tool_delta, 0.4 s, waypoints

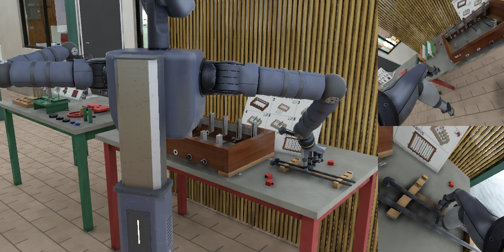R 500 652 1565, 0 100 0, 69 0 73, 18, tips 15 30 124, 23 63 125, 6 64 125, -10 40 66, -21 39 59. L -416 350 1695, 0 100 0, -56 0 -83, 96, tips 15 12 123, 21 -106 124, 4 -106 125, -13 -107 122, -28 -104 102. Base. Camera 683, 0 28 96, 100 1 0

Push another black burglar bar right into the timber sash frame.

R500500500500500500485t500509500i500492500m500493500r500500500l500500499 L500500500
